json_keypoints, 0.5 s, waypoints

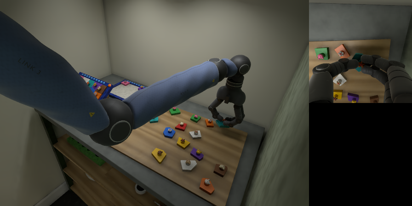R 672 -837 64, 0 -1 -100, -42 -91 0, 4, tips 0 -16 158, 15 10 160, -15 12 160. Base. Camera -20 -671 563, 82 18 -54, 23 -97 2
{"arm": {"points": [671.8, -835.9, 183.6, 677.5, -825.7, 63.5, 667.1, -847.9, 63.6], "thumb": [0.0, -16.0, 158.4], "index": [15.2, 9.9, 159.9], "middle": [-15.2, 12.0, 159.8]}, "base": [0.0, 0.0, 0.000]}

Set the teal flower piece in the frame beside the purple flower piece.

{"arm": {"points": [728.1, -736.6, 186.0, 725.5, -727.2, 66.0, 731.6, -746.2, 66.0], "thumb": [0.0, -13.4, 157.5], "index": [15.2, 8.6, 159.3], "middle": [-15.2, 9.9, 158.9]}}
